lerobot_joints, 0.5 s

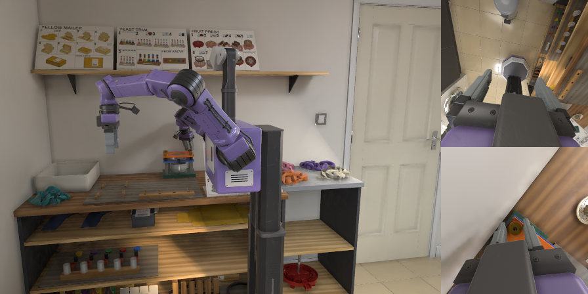R joints 121 56 -79 44 57 -74 62, 140 -888 1015, -23 -25 -94, -75 66 1, 37. L joints 145 19 51 84 -5 -104 77, 499 97 1208, 0 0 -100, 0 -100 0, 94. Torso joints 781. Base. Camera 323 1322 1417, -17 -97 -17, -98 18 0
{"right_j1.pos": 121.4, "right_j2.pos": 56.2, "right_j3.pos": -78.5, "right_j4.pos": 44.4, "right_j5.pos": 56.9, "right_j6.pos": -73.8, "right_j7.pos": 62.3, "right_grip.pos": 40, "left_j1.pos": 145.3, "left_j2.pos": 19.0, "left_j3.pos": 50.8, "left_j4.pos": 84.1, "left_j5.pos": -5.3, "left_j6.pos": -103.7, "left_j7.pos": 76.8, "left_grip.pos": 100, "t1.pos": 780.9, "forward.pos": 0.0, "left.pos": 0.0, "turn_left.pos": 0.0}

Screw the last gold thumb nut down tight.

{"right_j1.pos": 128.4, "right_j2.pos": 53.0, "right_j3.pos": -80.7, "right_j4.pos": 54.4, "right_j5.pos": 58.9, "right_j6.pos": -63.2, "right_j7.pos": 28.4, "right_grip.pos": 40, "left_j1.pos": 145.3, "left_j2.pos": 19.0, "left_j3.pos": 50.8, "left_j4.pos": 84.1, "left_j5.pos": -5.2, "left_j6.pos": -103.8, "left_j7.pos": 76.8, "left_grip.pos": 100, "t1.pos": 780.5, "forward.pos": 0.0, "left.pos": 0.0, "turn_left.pos": 0.0}
